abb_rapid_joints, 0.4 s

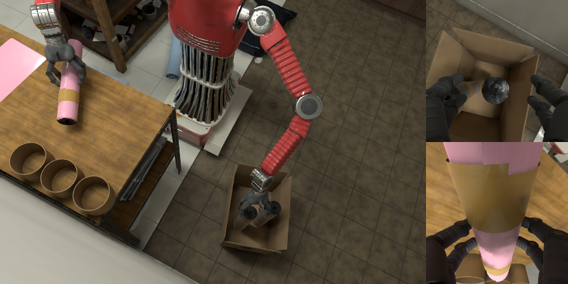R joints 89 63 -59 109 87 -88 -79, 570 -302 883, 31 22 -93, -55 84 1, 57, tips 19 -38 146, 18 36 146, -18 36 146, -18 -39 146. L joints 60 59 -81 69 -125 41 -33, 592 543 481, 36 19 -91, 49 -87 1, 100, tips 19 58 147, 18 -58 147, -18 -57 147, -18 58 147. Torso joints 251. Camera 950 414 1851, -39 -13 -91, -45 89 7
T_ROB_R: MoveAbsJ [89.2,63.2,-59.0,109.2,87.3,-88.3,-79.1], vmax, fine, tool0;
T_ROB_R: g_MoveTo 57.3;
T_ROB_R: Set_thumb [18.7,-37.6,145.9];
T_ROB_R: Set_index [18.4,35.7,146.3];
T_ROB_R: Set_middle [-18.4,35.9,146.2];
T_ROB_R: Set_ring [-18.4,-38.6,146.1];
T_ROB_L: MoveAbsJ [60.5,58.5,-81.1,69.3,-124.8,41.1,-32.6], vmax, fine, tool0;
T_ROB_L: g_MoveTo 100.0;
T_ROB_L: Set_thumb [18.7,58.1,146.5];
T_ROB_L: Set_index [18.4,-57.9,147.1];
T_ROB_L: Set_middle [-18.4,-57.0,146.9];
T_ROB_L: Set_ring [-18.4,58.2,146.6];
Set_torso [250.9];

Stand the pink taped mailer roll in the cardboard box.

T_ROB_R: MoveAbsJ [93.8,54.4,-58.5,108.0,94.0,-91.9,-65.7], vmax, fine, tool0;
T_ROB_R: g_MoveTo 42.7;
T_ROB_R: Set_thumb [18.4,-2.9,134.4];
T_ROB_R: Set_index [18.4,-13.4,124.4];
T_ROB_R: Set_middle [-18.4,-14.2,123.4];
T_ROB_R: Set_ring [-18.4,11.3,126.3];
T_ROB_L: MoveAbsJ [68.6,64.0,-78.0,78.3,-120.4,52.6,-36.6], vmax, fine, tool0;
T_ROB_L: g_MoveTo 112.2;
T_ROB_L: Set_thumb [18.0,63.5,146.4];
T_ROB_L: Set_index [18.4,-64.4,147.0];
T_ROB_L: Set_middle [-18.4,-63.6,146.8];
T_ROB_L: Set_ring [-18.4,63.7,146.6];
Set_torso [249.5];
